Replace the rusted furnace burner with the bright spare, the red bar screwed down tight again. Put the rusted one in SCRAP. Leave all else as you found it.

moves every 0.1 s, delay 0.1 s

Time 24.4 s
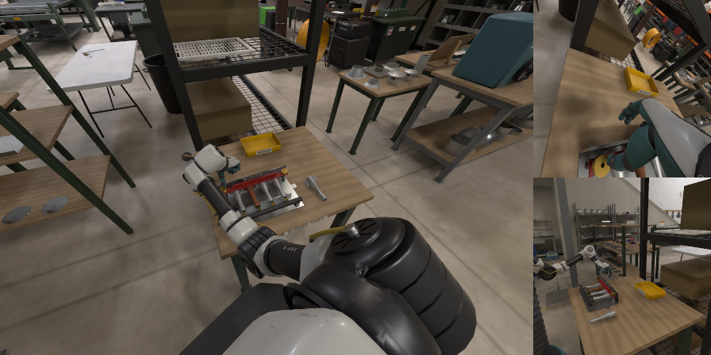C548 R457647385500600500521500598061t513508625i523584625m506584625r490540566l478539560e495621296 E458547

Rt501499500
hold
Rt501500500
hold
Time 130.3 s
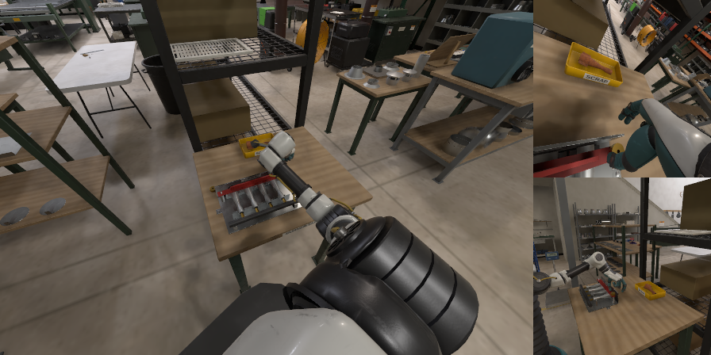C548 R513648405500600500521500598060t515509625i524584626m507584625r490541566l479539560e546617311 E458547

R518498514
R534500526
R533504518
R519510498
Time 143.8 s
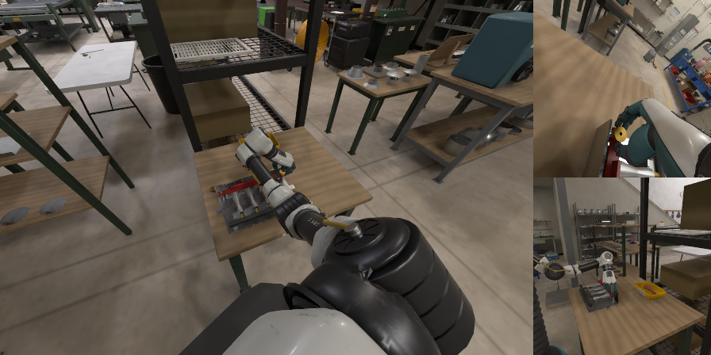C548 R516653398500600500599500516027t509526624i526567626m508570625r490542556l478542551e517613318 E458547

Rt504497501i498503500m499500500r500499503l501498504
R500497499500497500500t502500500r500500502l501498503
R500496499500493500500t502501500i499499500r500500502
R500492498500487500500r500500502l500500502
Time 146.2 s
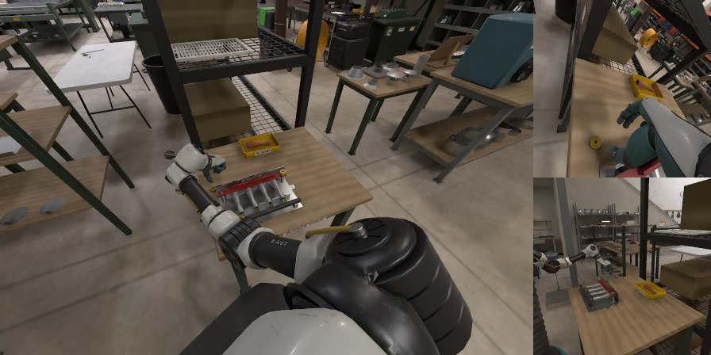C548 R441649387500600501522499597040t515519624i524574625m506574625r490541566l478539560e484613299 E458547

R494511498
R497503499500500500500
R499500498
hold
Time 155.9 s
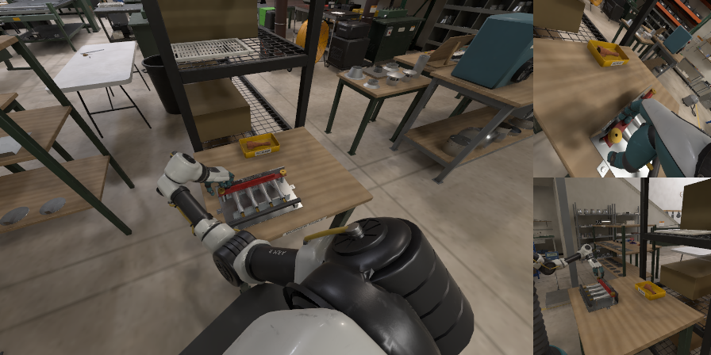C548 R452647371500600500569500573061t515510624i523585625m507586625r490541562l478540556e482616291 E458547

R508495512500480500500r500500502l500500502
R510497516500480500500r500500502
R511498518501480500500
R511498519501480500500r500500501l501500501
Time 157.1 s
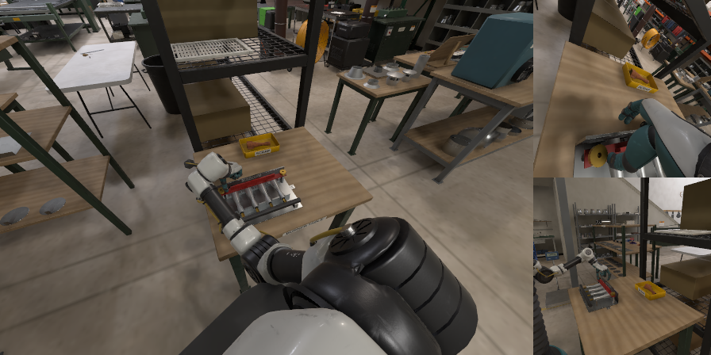C548 R459652380500600500520500598060t515509624i524584625m507585625r490540566l478539560e497624292 E458547

R477498489
R475496501
R482493515t504501500
R493491524t505504501
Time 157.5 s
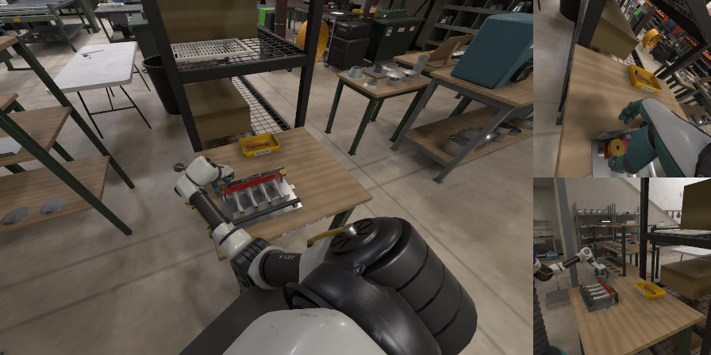C548 R451651378501600500520500598065t512505624i524584625m507585625r490540566l478539560e491623290 E458547

R511490523t504507501
R524493514t501509501
R526501496t498506500
R520508481500500500500t494503500
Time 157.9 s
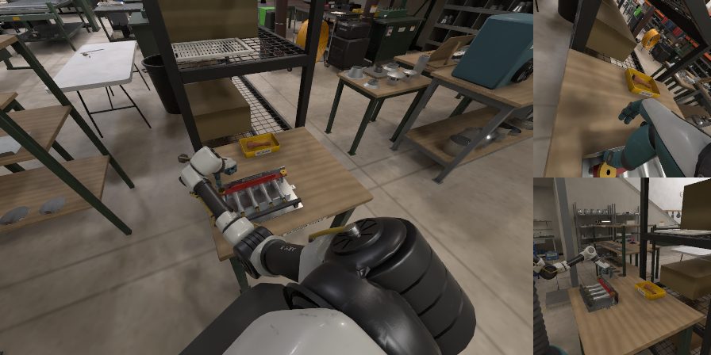C548 R456649385500600500521500598059t519510625i524584625m507585625r490540566l478539560e493620295 E458547

R503506474t496498499
R489504475t495492500
R478498488t499492500
R475498502t502493500
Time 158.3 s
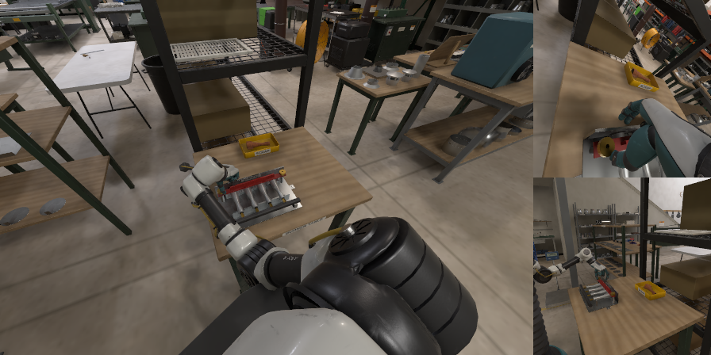C548 R455652377500600500521500598057t511512624i524584625m507585625r490540566l478539560e495624289 E458547

R481494516t505496500
R493491524
R511490523t504504500
R524493513t501507500
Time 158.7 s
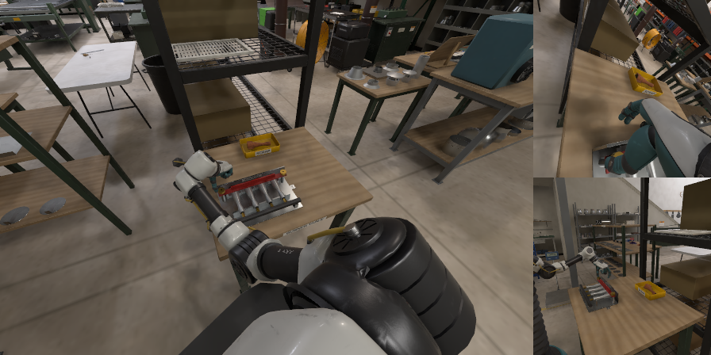C548 R451650383500600500521500598067t517502624i524584625m507585625r490540566l478539560e491620293 E458547

R526501496t497508500
R521506482t491507500
R506508474t489501500
R490506475t490494501
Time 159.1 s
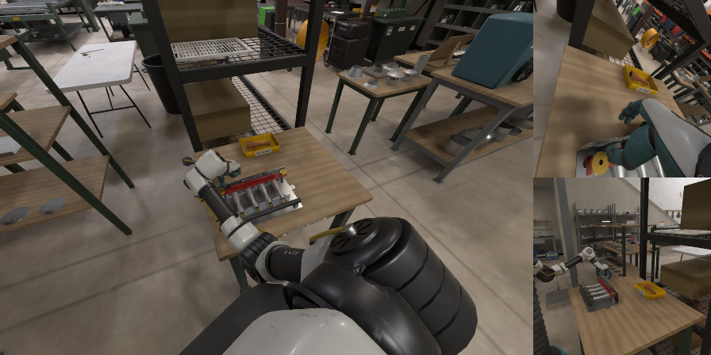C548 R458650381499600501521499598051t520518623i524584625m507585625r490540566l478539560e496623293 E458547

R478502486t494491501
R474498500t500491501
R481494515t504493500
R492491524t507498501
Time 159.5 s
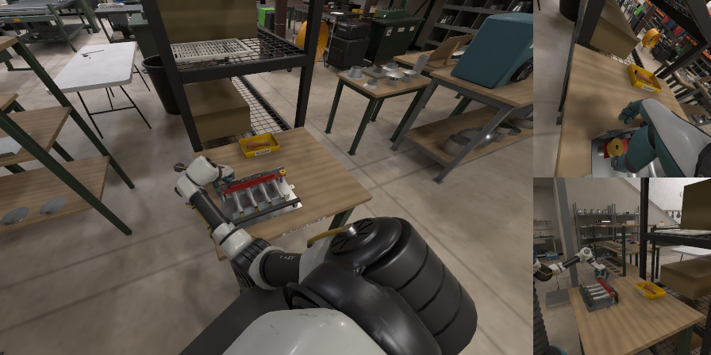C548 R451652378500600500520500598064t507505624i524584625m507585625r490540566l478539560e492623289 E458547

R510490523t508504501
R524493515t504509501
R527502497t500512500
R522507484t492515500
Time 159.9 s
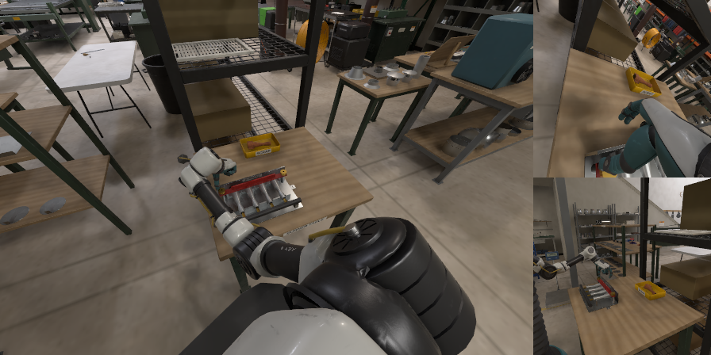C548 R455650385499600500521500598071t528498624i524584625m507585625r490540566l478539560e493620295 E458547

R509508476t485515501
R498507477t477511501
R487506488t474509501
R482506501t478506500
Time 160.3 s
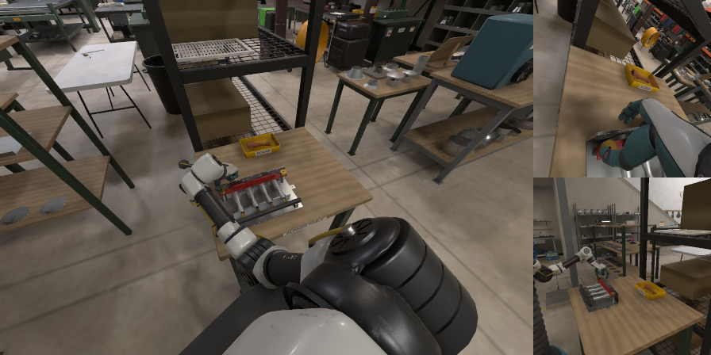C548 R455650378498600500522500598057t526512624i524584625m507585625r490540566l478539560e495624290 E458547

R486504514t482503499
R495500522t488503499
R511498522t495506499
R523496515t499513500
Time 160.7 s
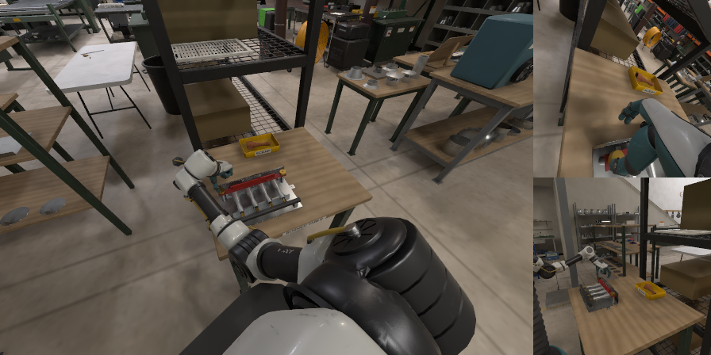C548 R450650382499600498521502598069t506500623i524584625m507585625r490540566l478539560e490620294 E458547

R528500502t500520500
R522506490t500525500
R508508483t500526499
R491504480t504507500
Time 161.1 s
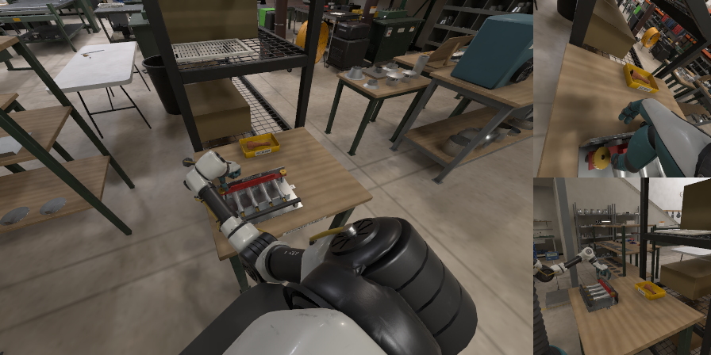C548 R458652381500600500521500598054t508515624i524584625m507585625r490540566l478539560e496623293 E458547

R479497489t505494501
R475496500t505489501
R480493513t511488502
R489490522t516495502
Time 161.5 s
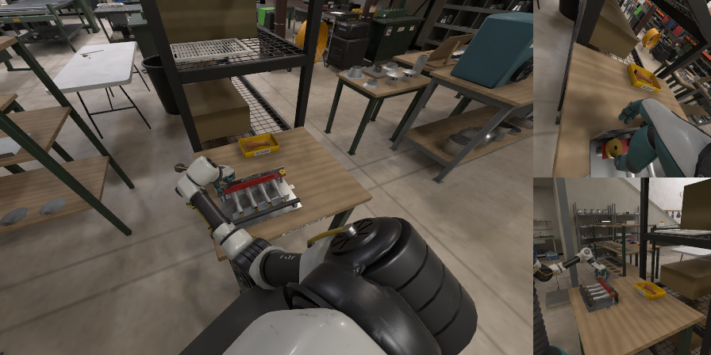C548 R451652378501600500520500598063t504506623i524584625m507585625r490540566l478539560e491623289 E458547

R505487518t514504501
R516486507t507508500
R516489498t500506500
R510491496t495504500
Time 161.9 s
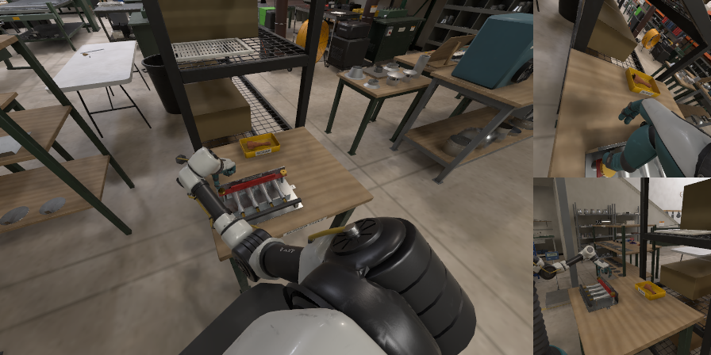C548 R454648383500600500521500598063t522507624i524584625m507585625r490540566l478539560e492620294 E458547

Rt494502500
hold
R499499499t498500500
hold
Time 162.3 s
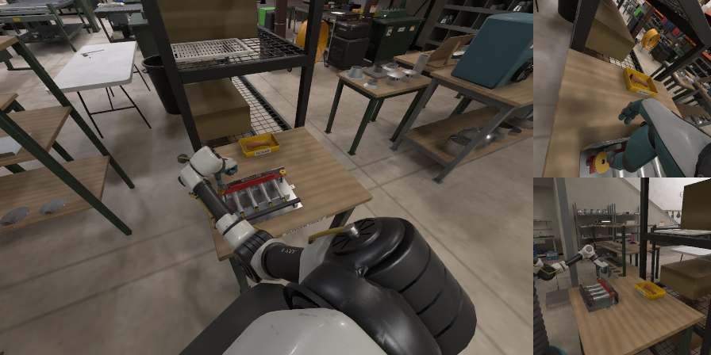C548 R455647382500600500521500598060t516510624i524584625m507585625r490540566l478539560e493621294 E458547

hold
R507499501
R512501502
R512507500
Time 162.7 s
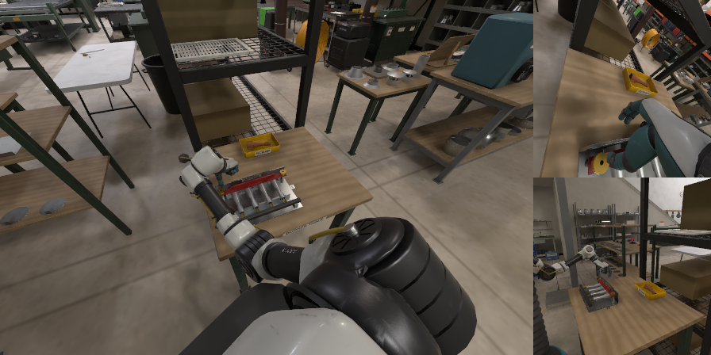C548 R457647383500600500521500598060t515509624i524584625m507585625r490540566l478539560e494621294 E458547

R508512496
R503512492
R499508488
R491503483
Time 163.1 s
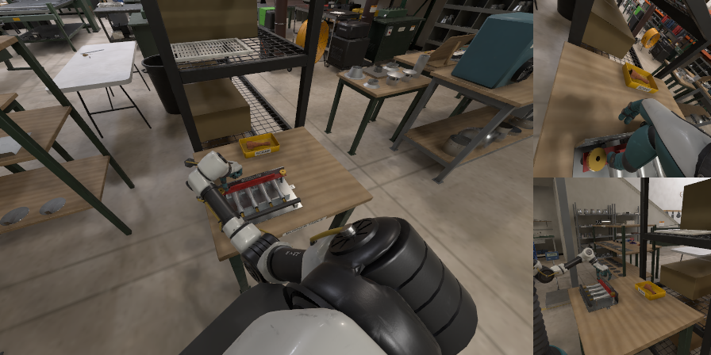C548 R459652381500600500521500598060t515509624i524584625m507585625r490540566l478539560e497624293 E458547

R484499482
R478498490
R475497501
R481494515t505500500
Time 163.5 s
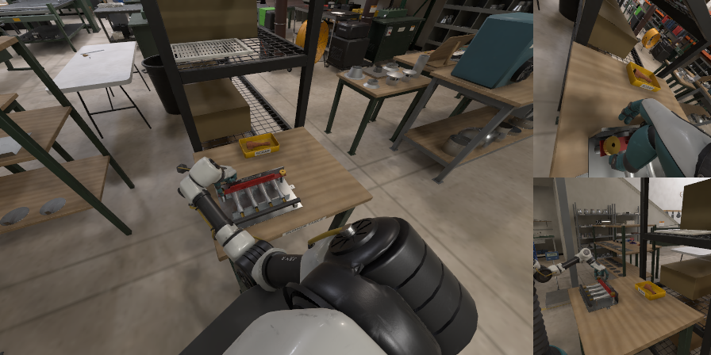C548 R453652377500600500521500598062t511507624i524584625m507585625r490540566l478539560e493624288 E458547

R493491524
R511491522t503505500
R523493513
R526501495t498504500
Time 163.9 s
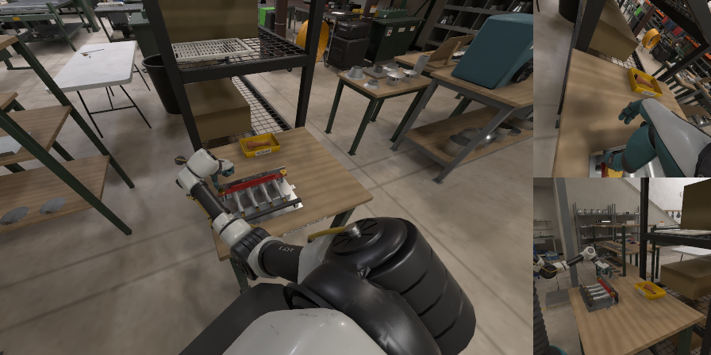C548 R453650384500600500521500598063t521507624i524584625m507585625r490540566l478539560e492620295 E458547

R521507481t492505500
R505509474t491501501
R490507475t491493501
R477502486t496490501
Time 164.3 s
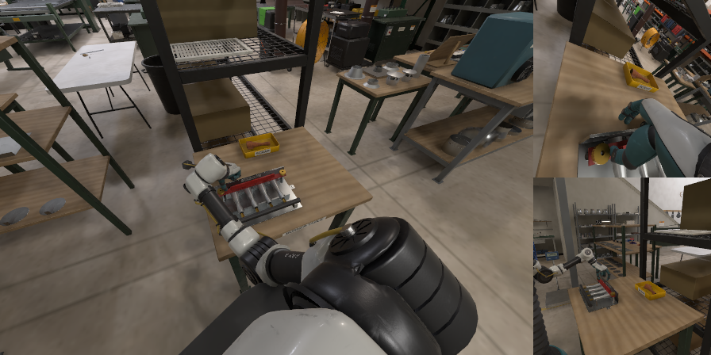C548 R457652379500600500521500598051t513518624i524584625m507585625r490540566l478539560e496624291 E458547

R474498500t501490500
R480494515t505493500
R492491524t508499500
R515489522t507504501
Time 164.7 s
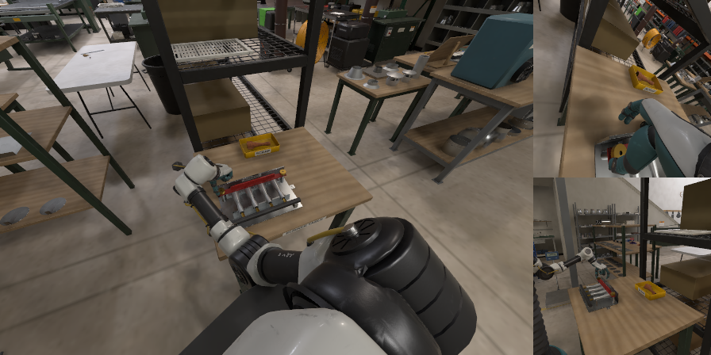C548 R450652380500600500520500598068t511501624i524584625m507585625r490540566l478539560e491621291 E458547

R533489513t504508501
R534497499t498509501
R525504490t491510501
R511510483t489503500
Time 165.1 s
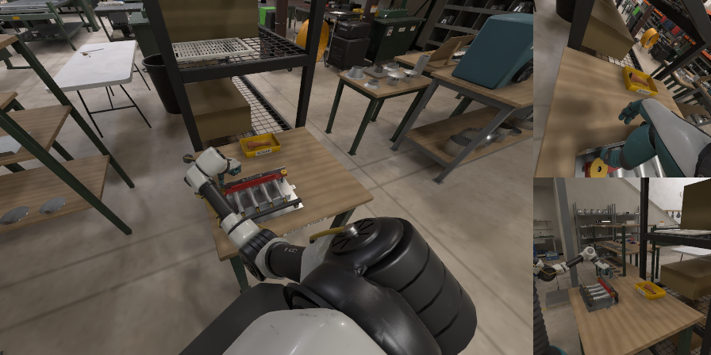C548 R460650384500600500522500598059t523510625i524584625m507585625r490540566l478539560e497622295 E458547

R499507484t494500499
R489504488t496499499
R484501492t498498500
R484499496
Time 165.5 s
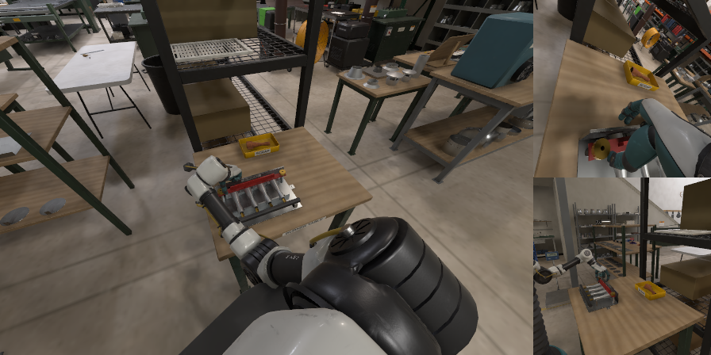C548 R458653379500600500521500598059t515510624i524584625m507585625r490540566l478539560e497625290 E458547

R487498498
R489498499t505500500
R490498500t508501501
R490498500t509503501
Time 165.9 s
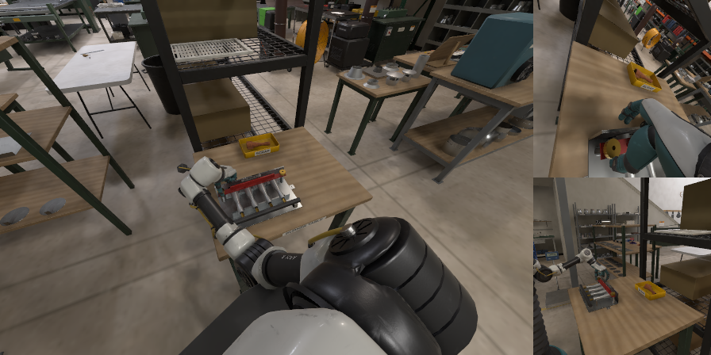C548 R454653378500600500520500598064t509505624i524584625m507585625r490540566l478539560e493623289 E458547

R489497500t510506501
R487497498t509508500
R487494496t506508500
R494488496t499502500
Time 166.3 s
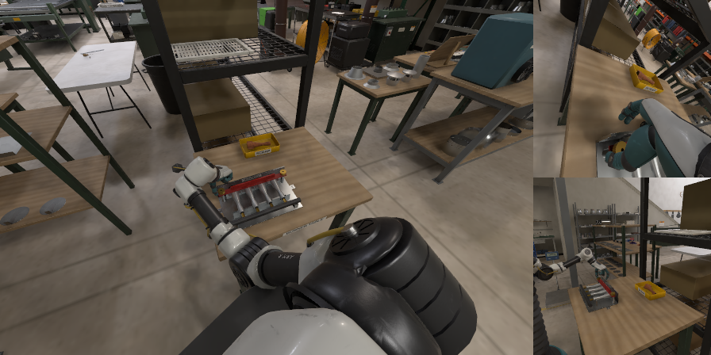C548 R449653377500600500521500598059t519510624i524584625m507585625r490540566l478539560e491622289 E458547

R505483500t496499500
R522487514t495498500
R534495526
R532504517
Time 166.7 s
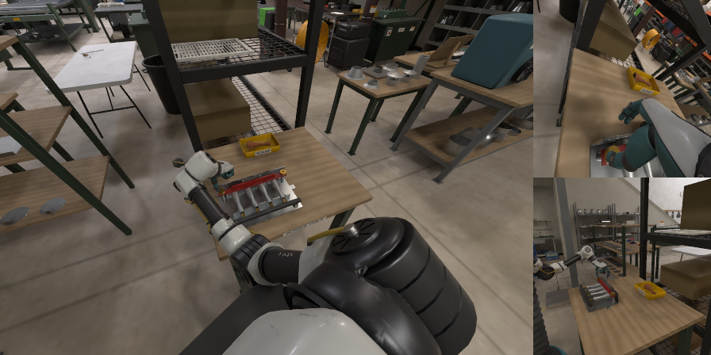C548 R454648381500600500521500598059t516510624i524584625m507585625r490540566l478539560e491621291 E458547

R519509498
R506510485
R497507483
R490503487
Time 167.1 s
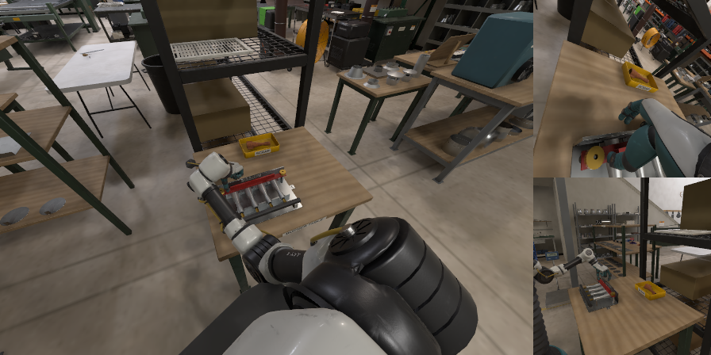C548 R460652381500600500521500598060t515510624i524584625m507585626r490540566l478539560e498624292 E458547

R485500492
R485498497
R487499498
R488498498t507499500
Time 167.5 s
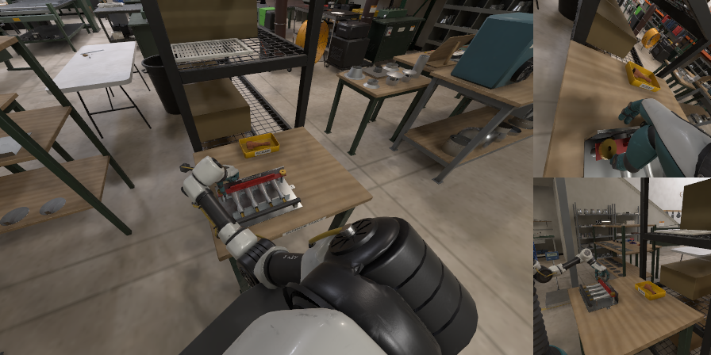C548 R456653378500600500520500598061t509509624i524584625m507585626r490540566l478539560e495624290 E458547

R489498499t509501501
R489498500t510503501
R489497500t510506501
R488497498t507508500
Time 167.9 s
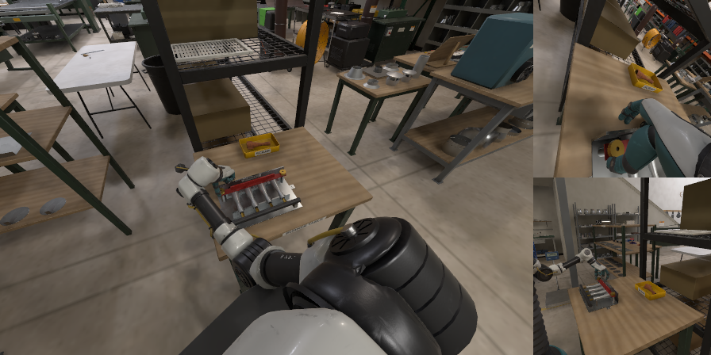C548 R452653378500600500520500598066t514504624i524584625m507585626r490540566l478539560e492623290 E458547

R488495496t504507500
R494488496t498501500
R501482498t496499500
R503486499
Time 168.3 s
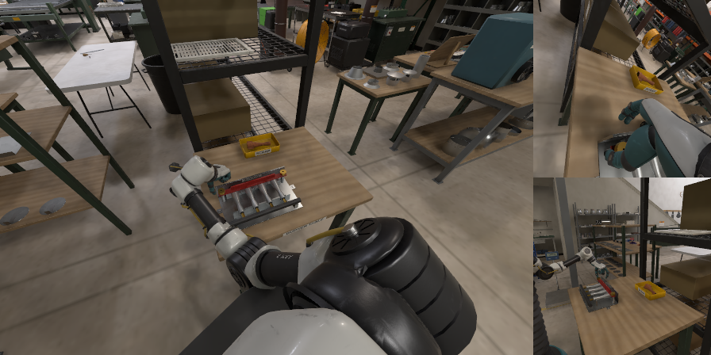C548 R449650377500600500521500598059t519511624i524584625m507585626r490540566l478539560e489621289 E458547

R502493499t497499500
hold
hold
hold
R517499514
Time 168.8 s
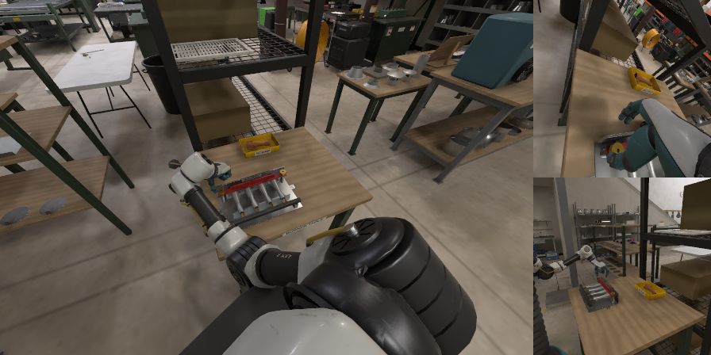C548 R449648377500600500521500598060t515509624i524584625m507585626r490540566l478539560e489621289 E458547

R533500526
R534505518
R520509498
R506510485
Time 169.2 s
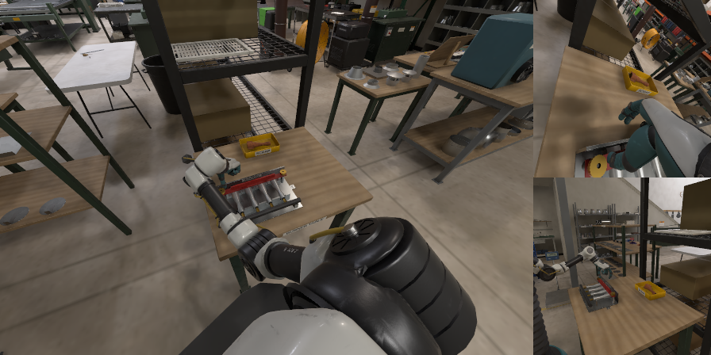C548 R459649384500600500521500598060t515509624i524584625m507585626r490540566l478539560e496622295 E458547

R497506484
R489503487
R485501492
R486499496
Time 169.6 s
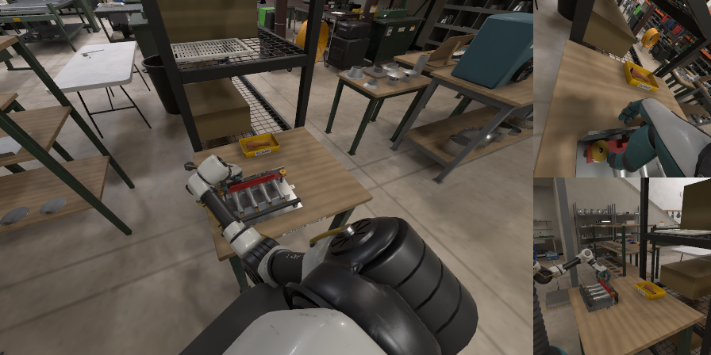C548 R459653379500600500521500598060t515509624i524584625m507585626r490540566l478539560e497625290 E458547

R487499498t503499500
R488498498t506499500
R489498499t509501501
R489498500t510503501
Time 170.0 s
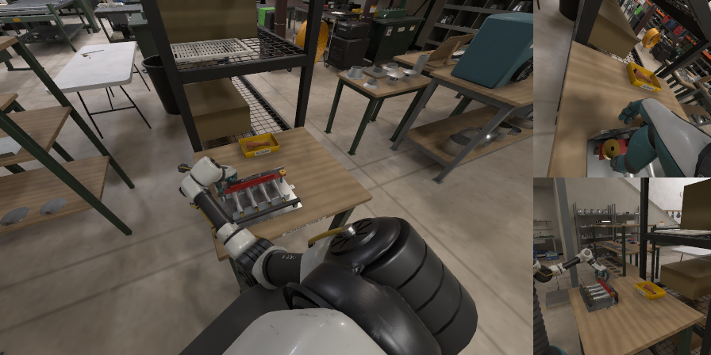C548 R454653378500600500520500598063t508506624i524584625m507585626r490540566l478539560e493623290 E458547

R489498500t511505501
R487497498t509508501
R488494496t505508500
R494488496t498502500
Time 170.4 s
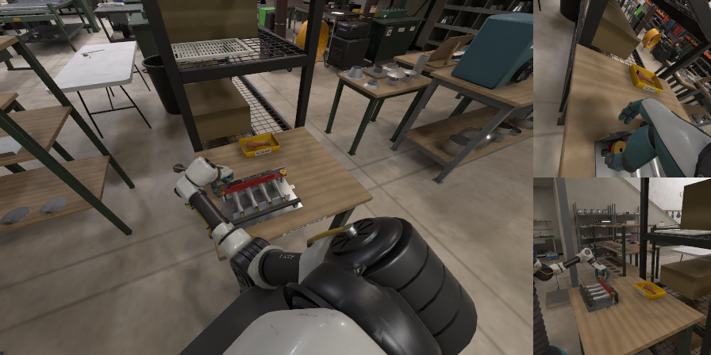C548 R450653378500600500521500598061t519508625i524584625m507585626r490540566l478539560e491622289 E458547

R504483500t495499500
R521486514
R535494526t497498500
R532504517
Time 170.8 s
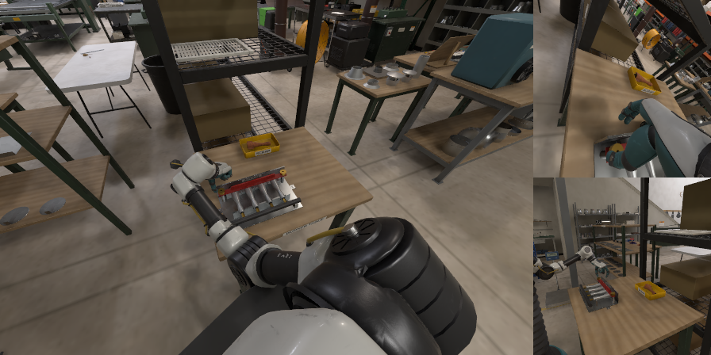C548 R452648379500600500521500598059t516510625i524584625m507585626r490540566l478539560e491621291 E458547

R520510498
R506511485
R497507484
R489502488
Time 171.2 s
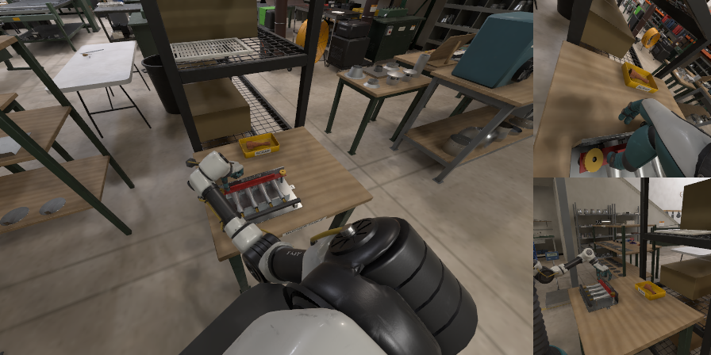C548 R460652381500600500521500598060t515509625i524584625m507585626r490540566l478539560e498624292 E458547

R485500492
R486499496
R487499497t503499500
R488498498t506500500
